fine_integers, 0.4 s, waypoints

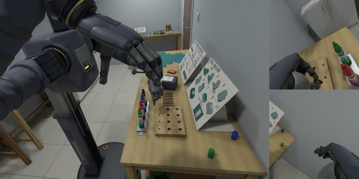R 410 -380 519, 0 0 -100, 100 0 0, 96, tips 15 -12 123, 21 106 124, 4 106 125, -13 107 122, -28 104 102. L 439 34 145, 1 -1 -100, -23 97 -2, 0, tips 15 -38 124, 17 -56 125, 6 -44 63, -10 -42 57, -22 -41 51. Base. Camera 475 -653 657, -17 84 -52, 98 12 -13
41002,-38023,51867,-22204,-22210,-1,9600,1495,-1204,12306,2111,10565,12424,395,10633,12532,-1254,10668,12163,-2815,10436,10223,43925,3393,14478,-3657,31122,-251,0,1508,-3839,12430,1658,-5611,12508,644,-4447,6292,-1029,-4160,5653,-2172,-4129,5124,0,0,0

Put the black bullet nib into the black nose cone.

40995,-38010,51882,-22213,-22215,4,9600,1492,-1200,12307,2113,10562,12425,393,10631,12533,-1256,10665,12164,-2816,10434,10224,39757,10853,18868,-3541,31126,-612,0,1707,-4839,12030,1791,-4554,12187,642,-4449,6275,-1014,-4348,5561,-2116,-4071,5122,-7,2,-2
